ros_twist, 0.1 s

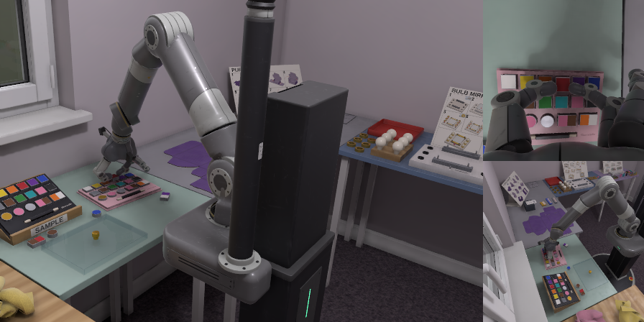R 675 -161 34, 36 -13 -92, -13 -99 8, 19, tips 0 -23 158, 30 117 162, 0 19 160, -30 118 163. Base. Camera -504 877 756, 50 -78 -39, -83 -56 7

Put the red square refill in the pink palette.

twist: {linear: {x: -0.001, y: -0.001, z: -0.015}, angular: {x: 0.00, y: 0.01, z: -0.09}}
gripper: {position: 0.016}
thumb: {thumb_x: 0.000, thumb_y: 0.000, thumb_z: 0.000}
index: {index_x: 0.000, index_y: 0.000, index_z: 0.000}
middle: {middle_x: 0.000, middle_y: 0.000, middle_z: 0.000}
ring: {ring_x: 0.000, ring_y: 0.000, ring_z: 0.000}
cmd_vel: {linear: {x: 0.000, y: 0.000}, angular: {z: 0.00}}
